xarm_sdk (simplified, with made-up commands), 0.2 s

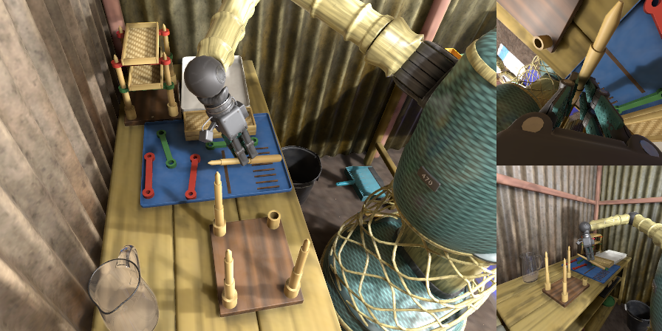R 549 -256 143, -34 20 -92, 18 -94 -28, 14. Camera 792 303 766, -28 -61 -74, -93 38 4
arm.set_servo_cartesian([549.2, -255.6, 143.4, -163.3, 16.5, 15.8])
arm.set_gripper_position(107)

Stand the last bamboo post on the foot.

arm.set_servo_cartesian([549.5, -237.3, 159.7, -160.8, 9.3, 21.9])
arm.set_gripper_position(1)
